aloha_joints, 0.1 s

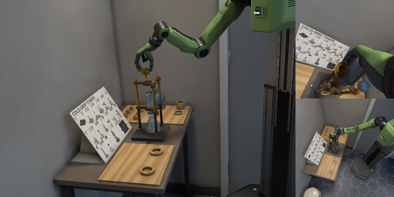R joints 20 31 105 -104 55, 517 -408 388, 1 0 -100, 50 -87 1, 48, tips 14 13 124, 23 76 125, 6 75 125, -10 44 55. Torso joints 901. Base. Camera 1311 1013 780, -46 -83 -32, -86 51 -8
[0.348, 0.550, 1.827, -1.807, 0.963, 0.50, 0.014, 0.013, 0.124, 0.023, 0.076, 0.125, 0.006, 0.075, 0.125, -0.010, 0.044, 0.055, 0.901, 0.000, 0.000, 0.000]

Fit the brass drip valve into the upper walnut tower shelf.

[0.316, 0.595, 1.837, -1.861, 1.078, 0.34, 0.016, 0.035, 0.121, 0.023, 0.065, 0.123, 0.006, 0.065, 0.123, -0.010, 0.044, 0.055, 0.901, 0.000, 0.000, 0.000]
